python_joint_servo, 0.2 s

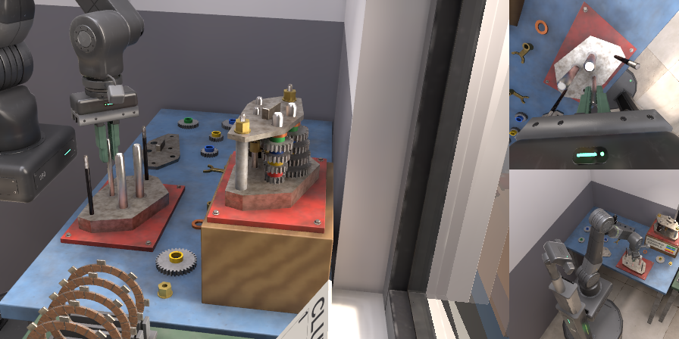R joints 20 25 110 0 44 30, 372 -181 125, 0 0 -100, -76 -65 0, 9. Torso joints 472. Base. Camera 748 -1104 566, -10 90 -44, 99 12 3
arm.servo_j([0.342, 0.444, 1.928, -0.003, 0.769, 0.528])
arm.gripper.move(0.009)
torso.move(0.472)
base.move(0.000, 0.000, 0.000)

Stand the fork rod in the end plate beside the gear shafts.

arm.servo_j([0.344, 0.471, 1.937, -0.001, 0.733, 0.524])
arm.gripper.move(0.000)
